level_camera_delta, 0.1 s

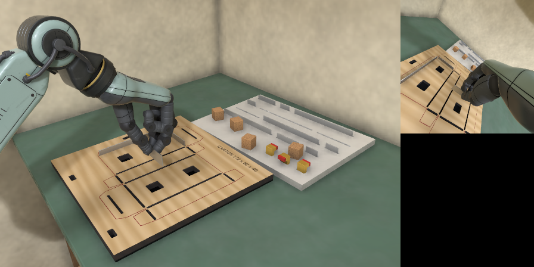R -112 354 606, 8 100 -1, 81 -6 59, 0, tips 19 48 148, 30 65 150, 8 64 149, -13 52 68. Base. Camera 447, -3 48 87, 100 5 0

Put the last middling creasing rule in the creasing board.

R475508463498502500500t501515495i498493498m499493497r500500500 B500500500
